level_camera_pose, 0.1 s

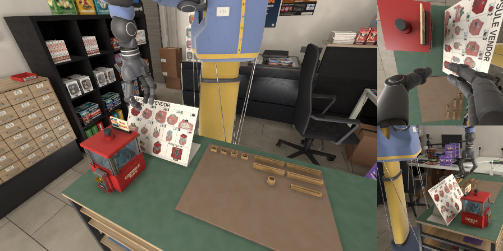R -190 296 629, 4 100 7, 46 -8 89, 35, tips 0 -30 176, 15 28 178, -15 28 178. Base. Camera 650, -1 55 84, 100 2 0
R453574407504600507546492589035t500500500i500500500m500500500 B500500500

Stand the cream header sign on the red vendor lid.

done
